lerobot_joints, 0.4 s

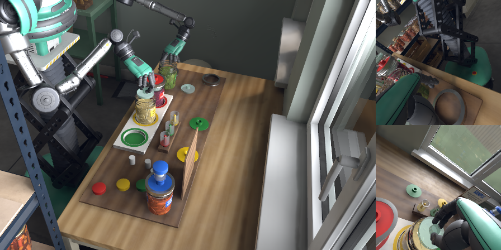R joints 22 13 -49 118 -13 -103 59, 419 -29 177, 7 -2 -100, 96 -26 7, 14, tips 14 33 124, 23 62 125, 6 62 125, -10 43 56, -22 41 51. L joints 40 52 -46 64 97 -94 -120, 407 361 59, 0 -1 -100, 50 86 -1, 96, tips 15 12 123, 24 -106 124, 6 -106 125, -10 -40 66, -22 -39 60. Torso joints 355. Base. Camera 806 -1079 963, -14 74 -65, 97 25 7
{"right_j1.pos": 22.5, "right_j2.pos": 13.0, "right_j3.pos": -48.8, "right_j4.pos": 118.2, "right_j5.pos": -13.0, "right_j6.pos": -103.0, "right_j7.pos": 59.5, "right_grip.pos": 15, "right_thumb_x.pos": 14.2, "right_thumb_y.pos": 32.9, "right_thumb_z.pos": 123.7, "right_index_x.pos": 23.4, "right_index_y.pos": 62.3, "right_index_z.pos": 125.2, "right_middle_x.pos": 5.7, "right_middle_y.pos": 62.3, "right_middle_z.pos": 125.1, "right_ring_x.pos": -10.5, "right_ring_y.pos": 42.8, "right_ring_z.pos": 56.1, "right_little_x.pos": -22.0, "right_little_y.pos": 41.4, "right_little_z.pos": 50.9, "left_j1.pos": 39.5, "left_j2.pos": 51.9, "left_j3.pos": -46.5, "left_j4.pos": 64.0, "left_j5.pos": 96.9, "left_j6.pos": -94.2, "left_j7.pos": -119.8, "left_grip.pos": 100, "left_thumb_x.pos": 15.0, "left_thumb_y.pos": 12.0, "left_thumb_z.pos": 122.7, "left_index_x.pos": 24.0, "left_index_y.pos": -105.8, "left_index_z.pos": 124.3, "left_middle_x.pos": 6.4, "left_middle_y.pos": -106.2, "left_middle_z.pos": 125.3, "left_ring_x.pos": -10.0, "left_ring_y.pos": -40.0, "left_ring_z.pos": 65.8, "left_little_x.pos": -21.7, "left_little_y.pos": -38.7, "left_little_z.pos": 59.7, "t1.pos": 354.8, "forward.pos": 0.0, "left.pos": 0.0, "turn_left.pos": 0.0}

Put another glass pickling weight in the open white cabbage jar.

{"right_j1.pos": 22.1, "right_j2.pos": 13.1, "right_j3.pos": -48.9, "right_j4.pos": 117.9, "right_j5.pos": -13.2, "right_j6.pos": -102.3, "right_j7.pos": 59.8, "right_grip.pos": 0, "right_thumb_x.pos": 15.4, "right_thumb_y.pos": 47.6, "right_thumb_z.pos": 118.9, "right_index_x.pos": 22.0, "right_index_y.pos": 55.1, "right_index_z.pos": 122.8, "right_middle_x.pos": 5.6, "right_middle_y.pos": 55.9, "right_middle_z.pos": 122.7, "right_ring_x.pos": -10.7, "right_ring_y.pos": 43.1, "right_ring_z.pos": 56.0, "right_little_x.pos": -21.3, "right_little_y.pos": 40.6, "right_little_z.pos": 51.7, "left_j1.pos": 39.4, "left_j2.pos": 51.9, "left_j3.pos": -46.5, "left_j4.pos": 64.1, "left_j5.pos": 96.8, "left_j6.pos": -93.9, "left_j7.pos": -119.8, "left_grip.pos": 100, "left_thumb_x.pos": 15.1, "left_thumb_y.pos": 12.0, "left_thumb_z.pos": 122.7, "left_index_x.pos": 23.9, "left_index_y.pos": -105.8, "left_index_z.pos": 124.5, "left_middle_x.pos": 6.3, "left_middle_y.pos": -105.5, "left_middle_z.pos": 125.3, "left_ring_x.pos": -10.0, "left_ring_y.pos": -40.0, "left_ring_z.pos": 66.0, "left_little_x.pos": -21.5, "left_little_y.pos": -38.7, "left_little_z.pos": 59.7, "t1.pos": 354.8, "forward.pos": 0.0, "left.pos": 0.0, "turn_left.pos": 0.0}
